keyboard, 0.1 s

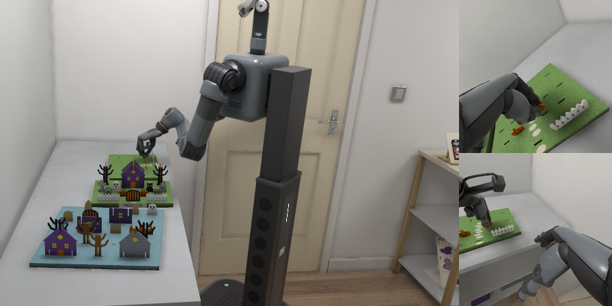R -139 687 2140, -19 85 -50, -86 10 50, 96, tips 17 -13 122, 29 106 123, 6 107 125, -18 107 121. L -326 704 1998, -7 100 -2, 98 8 20, 0, tips 17 -39 123, 24 -52 125, 6 -52 124, -14 -42 57. Base. Camera 764, 3 32 95, 100 -9 0

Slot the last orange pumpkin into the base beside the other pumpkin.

-
